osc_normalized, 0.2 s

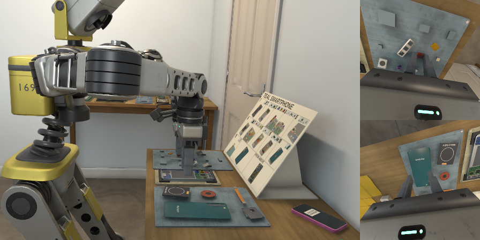R 374 -217 126, 0 0 -100, -6 100 0, 40. L 375 223 26, 0 0 -100, -5 100 0, 18. Base. Camera 308 -992 423, 5 97 -22, 100 -4 5

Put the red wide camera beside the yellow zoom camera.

[0.000, 0.000, 0.000, 0.000, 0.000, 0.000, 0.28, 0.000, 0.000, 0.000, 0.000, 0.000, 0.000, 0.73, 0.000, 0.000, 0.000]
